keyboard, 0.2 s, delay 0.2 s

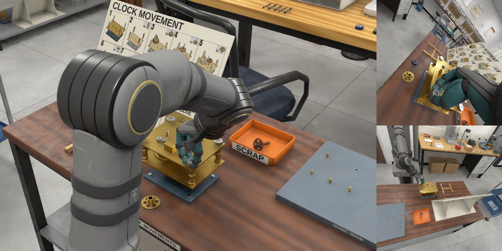R 0 583 714, 1 100 -1, -54 1 84, 11, tips 12 26 104, 20 48 105, 5 50 106. Base. Camera 702, 0 57 82, 100 1 0

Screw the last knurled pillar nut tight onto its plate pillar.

> e14 x11 middle 0 -1 -1
